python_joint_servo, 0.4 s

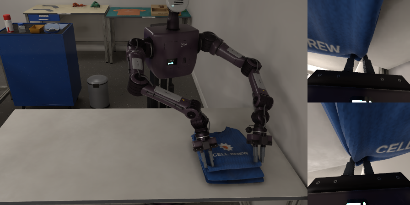R joints 76 19 -98 72 -46 -36 148, 662 -50 862, 60 1 -80, 22 96 18, 22. L joints 67 36 -80 62 -40 -10 96, 713 193 863, 53 -26 -81, 22 96 -17, 22. Torso joints 753. Base. Camera 1480 -631 1753, -81 30 -50, 34 94 1
right.servo_j([1.325, 0.326, -1.717, 1.260, -0.809, -0.629, 2.590])
right.gripper.move(0.022)
left.servo_j([1.169, 0.626, -1.402, 1.089, -0.706, -0.172, 1.668])
left.gripper.move(0.022)
torso.move(0.753)
base.move(0.000, 0.000, 0.000)

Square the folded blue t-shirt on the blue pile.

right.servo_j([1.340, 0.302, -1.738, 1.241, -0.811, -0.615, 2.611])
right.gripper.move(0.009)
left.servo_j([1.167, 0.620, -1.399, 1.091, -0.707, -0.175, 1.672])
left.gripper.move(0.009)
torso.move(0.752)
